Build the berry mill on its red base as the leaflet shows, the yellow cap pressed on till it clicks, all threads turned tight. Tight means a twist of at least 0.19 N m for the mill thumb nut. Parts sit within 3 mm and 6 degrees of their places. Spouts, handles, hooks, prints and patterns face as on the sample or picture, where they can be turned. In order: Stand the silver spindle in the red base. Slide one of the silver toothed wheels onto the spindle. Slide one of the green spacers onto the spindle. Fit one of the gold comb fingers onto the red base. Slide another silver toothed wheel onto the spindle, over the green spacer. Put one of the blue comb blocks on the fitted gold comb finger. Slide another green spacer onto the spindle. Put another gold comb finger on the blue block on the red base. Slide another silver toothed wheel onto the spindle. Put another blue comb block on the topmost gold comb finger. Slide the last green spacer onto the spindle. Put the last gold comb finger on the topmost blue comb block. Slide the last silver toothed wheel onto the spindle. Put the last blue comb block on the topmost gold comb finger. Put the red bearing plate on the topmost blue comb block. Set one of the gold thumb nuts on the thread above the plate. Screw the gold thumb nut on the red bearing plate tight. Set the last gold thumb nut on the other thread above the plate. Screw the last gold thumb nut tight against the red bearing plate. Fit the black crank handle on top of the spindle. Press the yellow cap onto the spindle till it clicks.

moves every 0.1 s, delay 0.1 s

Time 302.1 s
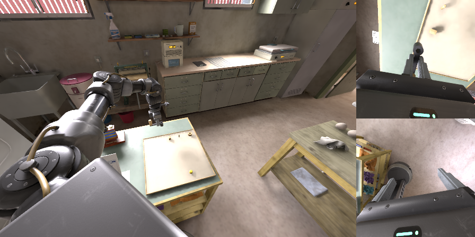C542 R653593242500600500582500442110e630501187 L462657406501600500531500405013e430563363 E535541

L448479499500503500500
L447480499500503500500
L449481500
L449481500500502501500
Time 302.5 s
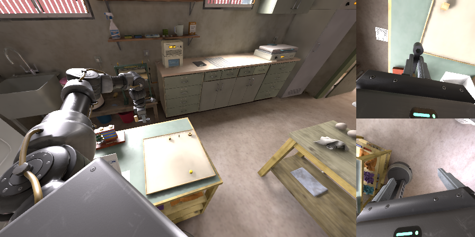C542 R653593242500600500582500442110e631501187 L440648406500600500527500404013e413558358 E535541

L449483500500502501500e474490486
L450485499500502500500
L455488500499502500500
L462492499
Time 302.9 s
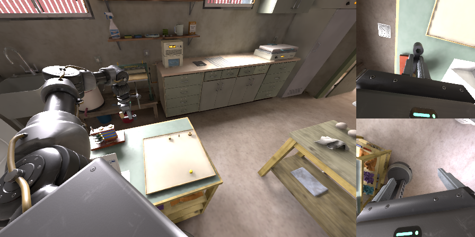C542 R653592242500600500582500442110e630501187 L419640406501600500525500403013e401554352 E535541

L473498500500501501500
L483502500
L493502500
hold
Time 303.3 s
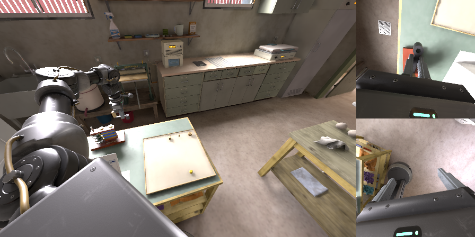C542 R653592242500600500582500442110e630501187 L409640406500600500523500403013e398554349 E535541

L500500500
hold
B500500501
B500500511
B500500529
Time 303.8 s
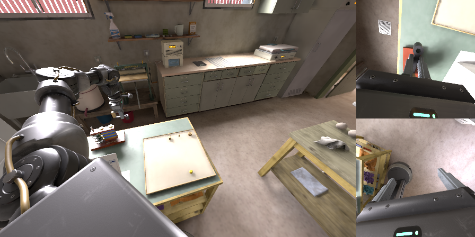C542 R653592242500600500582500442110e630501187 L408640407500600500523500403013e398554350 E535541

R499500501 L498500499 B500500546
R498499502 B500500552
L497501500 B500500549
B500500535
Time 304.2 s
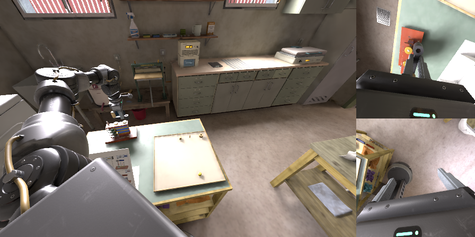C542 R653592243500600500582500442110e630501184 L408640406500600500523500403013e400554351 E535541

L502498499
R503501496 L505496499
hold
hold
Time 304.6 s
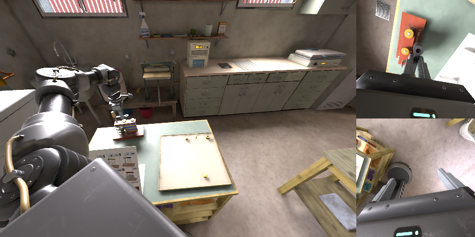C542 R653592242500600500582500442110e630501187 L408640406500600500523500403013e397554349 E535541

hold
hold
hold
hold
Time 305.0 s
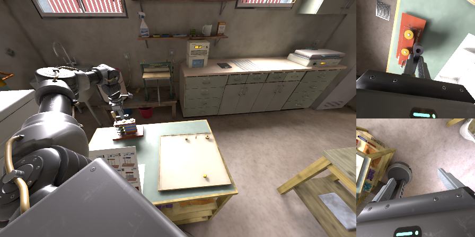C542 R653592242500600500582500442110e631501187 L409640406500600500523500403013e398554349 E535541

hold
L495495500
L486493502500501500500
L474494504
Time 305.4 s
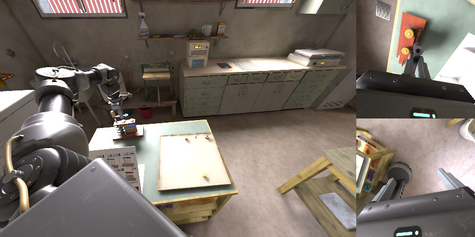C542 R653592242500600500582500442110e630501187 L406639407500600500523500403013e397554349 E535541

L465496505500502500500
L461499505
L462501505500502501500
L470503505
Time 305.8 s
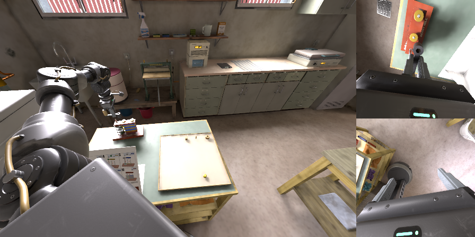C542 R653592242500600500582500442110e630501187 L393638409501600500521499402013e398554350 E535541

L478506504501501501500
L488508502
L495509501500501500500
L499506500
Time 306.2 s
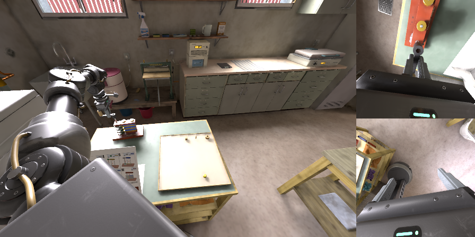C542 R653592242500600500582500442110e630501187 L384641410500600500520500402013e401557352 E535541

hold
hold
hold
L500499499
L500500499500499500500
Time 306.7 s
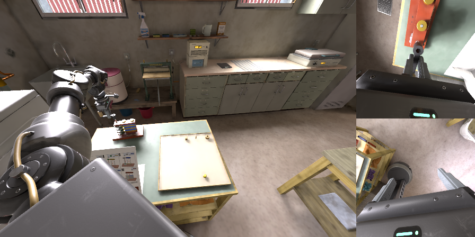C542 R653592242500600500582500442110e630501187 L384642410500600500519500402013e402558353 E535541

L500501500
L499503500
L500504500
L500505500
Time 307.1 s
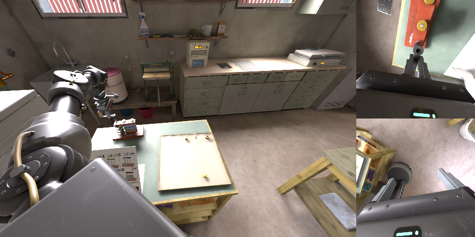C542 R653592242500600500582500442110e630501187 L384642410500600500520500402013e403558353 E535541

L500505500
L500505500
L500505500
L500506499
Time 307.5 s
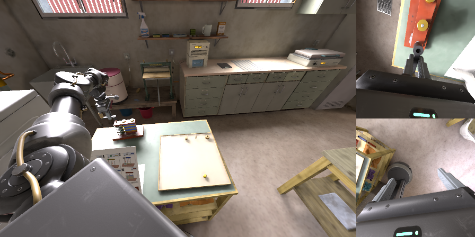C542 R653592242500600500582500442110e630501187 L384645410500600500520500402013e403560353 E535541

L500505499
L500505500
L500505500
L500505500
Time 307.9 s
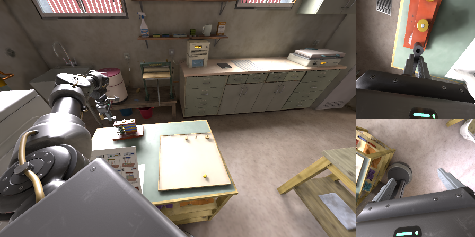C542 R653592242500600500582500442110e630501187 L384648410500600500520500402013e403561353 E535541

L500505500
L500505500
L500505499
L500505499
